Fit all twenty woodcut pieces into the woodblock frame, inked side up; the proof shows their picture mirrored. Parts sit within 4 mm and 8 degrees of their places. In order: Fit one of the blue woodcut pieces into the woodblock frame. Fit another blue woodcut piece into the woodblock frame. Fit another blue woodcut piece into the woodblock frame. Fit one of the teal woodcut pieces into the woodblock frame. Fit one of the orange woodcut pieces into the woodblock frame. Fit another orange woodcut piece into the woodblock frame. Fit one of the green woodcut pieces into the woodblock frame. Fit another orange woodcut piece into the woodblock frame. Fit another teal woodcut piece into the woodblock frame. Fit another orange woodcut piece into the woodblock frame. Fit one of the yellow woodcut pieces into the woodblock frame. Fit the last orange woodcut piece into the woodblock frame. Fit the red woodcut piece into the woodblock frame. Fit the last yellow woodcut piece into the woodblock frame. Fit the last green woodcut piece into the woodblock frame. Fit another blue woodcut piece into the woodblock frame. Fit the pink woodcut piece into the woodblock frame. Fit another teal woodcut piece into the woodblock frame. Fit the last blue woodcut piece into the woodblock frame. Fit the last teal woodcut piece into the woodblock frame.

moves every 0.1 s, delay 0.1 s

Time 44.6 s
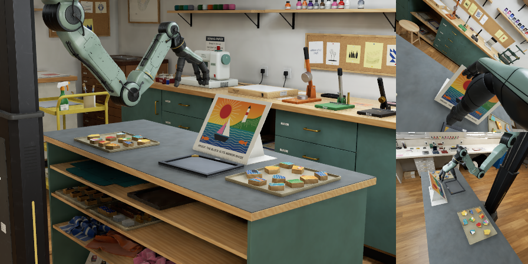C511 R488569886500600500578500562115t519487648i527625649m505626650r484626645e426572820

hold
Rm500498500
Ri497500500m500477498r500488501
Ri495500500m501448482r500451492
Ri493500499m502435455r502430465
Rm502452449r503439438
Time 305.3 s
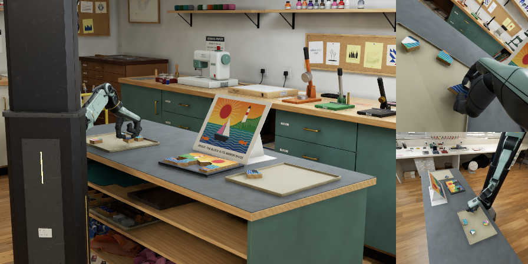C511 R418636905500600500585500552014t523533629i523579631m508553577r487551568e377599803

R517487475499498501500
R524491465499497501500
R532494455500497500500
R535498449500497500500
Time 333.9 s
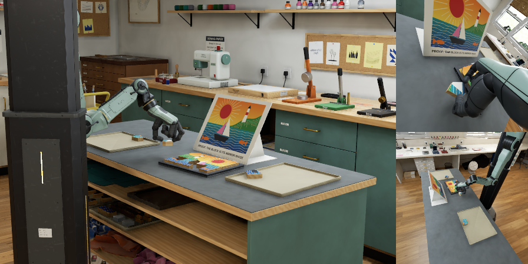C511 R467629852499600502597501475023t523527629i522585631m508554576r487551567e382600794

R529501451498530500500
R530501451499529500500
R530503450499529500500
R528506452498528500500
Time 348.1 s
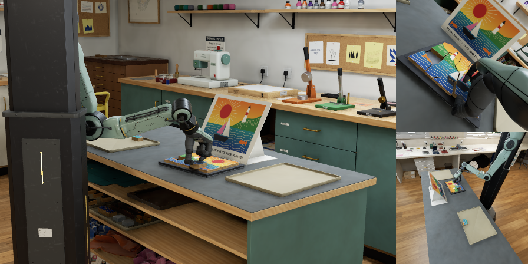C511 R497638799499600501559500581027t522524630i522587631m508554575r487552568e400597780

hold
R500501500
R499504500
R499505500
R500503500
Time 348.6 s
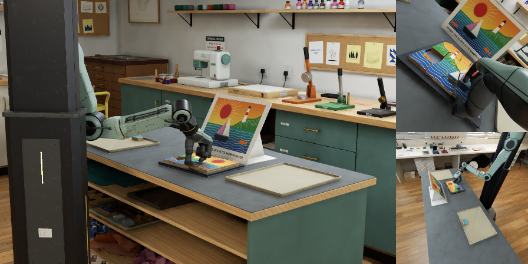C511 R497640799499600501559500581027t522524630i522587631m508554575r487552568e400597780

R500502500
hold
hold
R500500500
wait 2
Rt500505498i501495498
Rt500501500i500499500
Rt500499500i500501500
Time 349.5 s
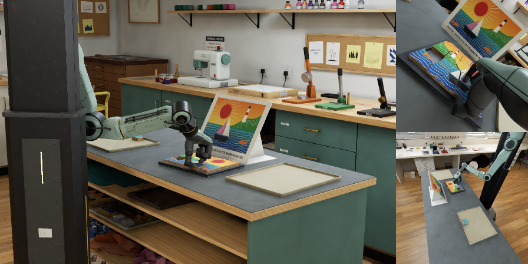C511 R497640799499600501559500581027t522524630i522587631m508554575r487552568e400598780

hold
Rt500498500i500502500
Rt500498500i500502500
Rt499497501i499504500
Ri499504500
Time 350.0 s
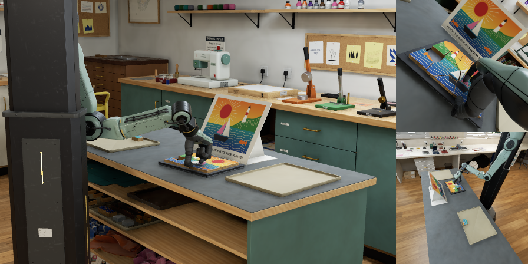C511 R497640799499600501559500581030t522522630i522589631m508554575r487552568e400598780

R500499500
R500495500
R500491500t500501500m500499504r500498503
R500489500t500501499i500499500m500498508r500497507
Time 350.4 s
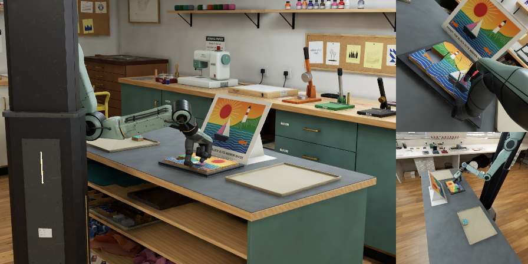C511 R497639799499600501559500581034t521520631i521592631m508554576r487552568e400598780

R500491500m500498509r500497508
Rt500501499m500499508r500498508
Ri500499500m500500506
Rr500500503
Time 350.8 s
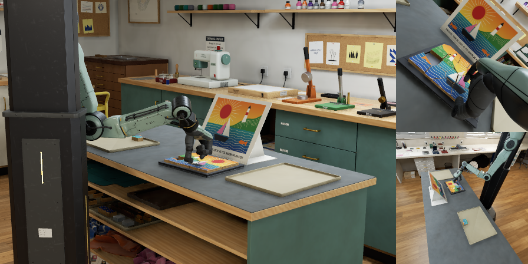C511 R497636799499600501559500581031t522522630i522591631m508552586r487548577e400597780

Rm500501502
R500499500m500500501r500500501e500503500
Rm500500501e501505500
Re501507500
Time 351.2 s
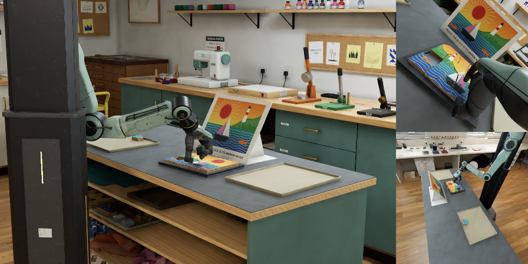C511 R497636799499600501559500581030t521522629i522591631m508552589r487548579e401598780

Re502509500
R500499500e503512500
Re504514500
Re505516499
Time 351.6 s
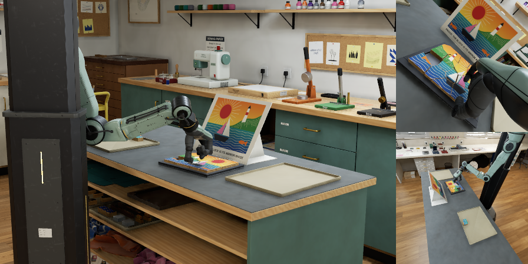C511 R497636799499600501559500581030t521522629i522591631m508552589r487548579e402602779

Re506517499
Re507518499
Re507518499
Re507518499
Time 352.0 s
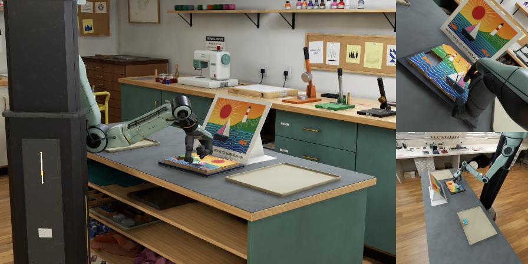C511 R497636799499600501559500581030t521522629i522591631m508552589r487548579e404609779

Re508517499
R500500500e508516499
Re507514499
Re506511499
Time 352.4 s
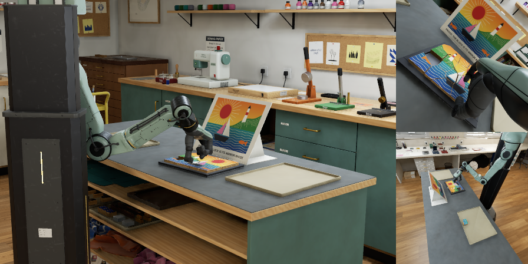C511 R497636799499600501559500581030t521522629i522591631m508552589r487548579e407617779

R500500500e505509500
Re503506500
hold
hold
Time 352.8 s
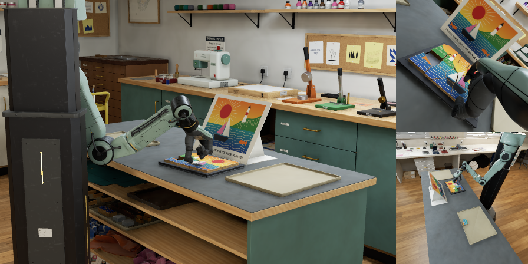C511 R497636799499600501559500581030t521522629i522591631m508552589r487548579e409621779

hold
hold
R497493505500498500500
R494486512499495499500
R489486522499491498500
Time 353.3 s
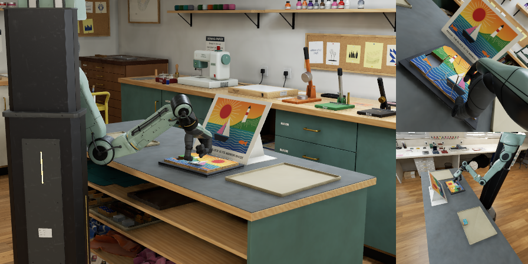C511 R496634800499600501557500582030t521522629i522591631m508552589r487548579e410621779

R484489532499486498500
R478493543498480498500
R473496553498475497500
R470498557499474496500
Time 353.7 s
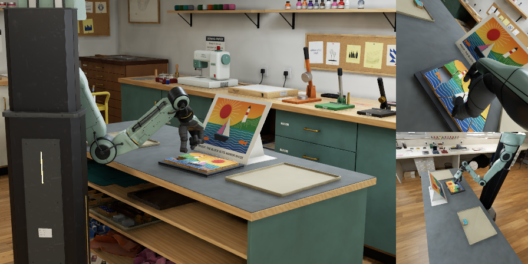C511 R488629816504600498535500594030t521522629i522591631m508552589r487548579e410621783

R470499557500474496500
R470500556501473496500
R471500556501473496500
R471500557501474496500
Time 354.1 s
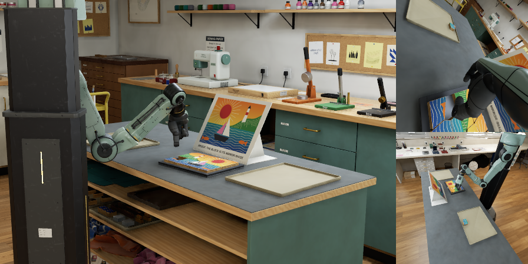C511 R475629841511599500495501600030t521522629i522591631m508552589r487548579e408621791

R471500557502474496500
R471501556503473496500
R471500555503473497500
R472500556503474497500
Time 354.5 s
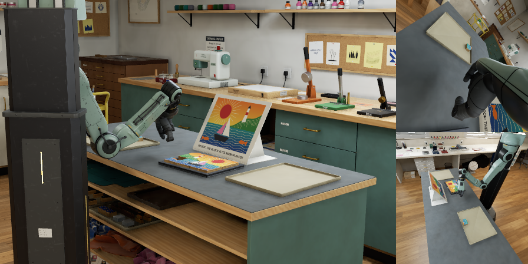C511 R462629865516598507456501590030t521522629i522591631m508552589r487548579e408620801

R472500556504474497500
R472500556504474497500
R472500556505474497500
R472500556505473498500
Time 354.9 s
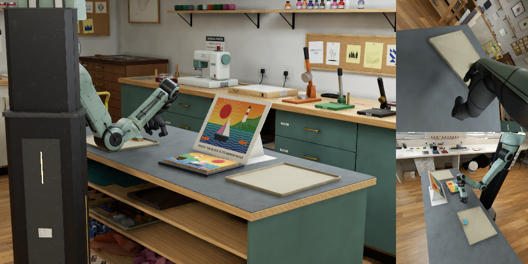C511 R449629890516597518425501566030t521522629i522591631m508552589r487548579e410616813

R472500556505473498500
R473499556505474498500
R473500555505475499500
R476502551505476499500
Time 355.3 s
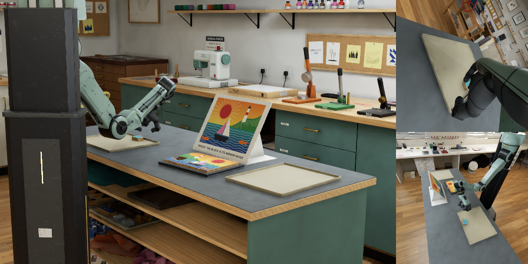C511 R436629915510595529405500531030t521522629i522591631m508552589r487548579e412607830

R478504546505478499500
R481506541505481500500
R484510536504484500500
R487512530504487500500
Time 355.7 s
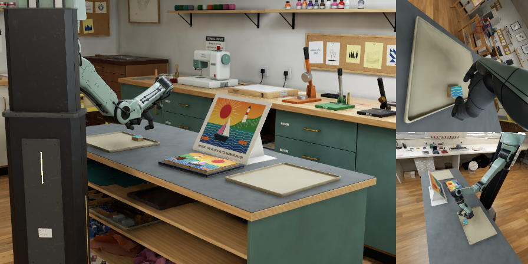C511 R426632935500593536400500499030t521522629i522591631m508552589r487548579e413595846

R491511520503491500500
R495509512502494500500
R498505505
hold
